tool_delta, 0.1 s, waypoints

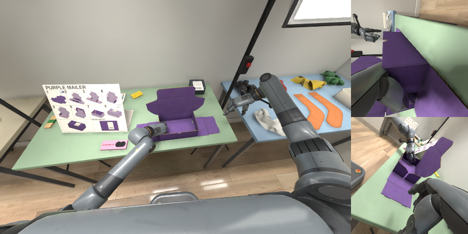R 359 553 464, -7 100 1, -100 -7 5, 75, tips 17 -13 122, 29 104 124, 6 53 107, -13 42 92. L -98 640 415, -12 68 73, -99 0 -17, 0, tips 15 -39 122, 24 -53 124, 6 -53 123, -13 -53 120. Base. Head -4 52. Camera 662, 0 79 62, 100 0 0

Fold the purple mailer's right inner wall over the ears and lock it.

R499501501500500500521t500500500i500502500m500553518r495564529 L510503508500497501500t507467482i499518491m500508496r500503499 B500500501 E499499
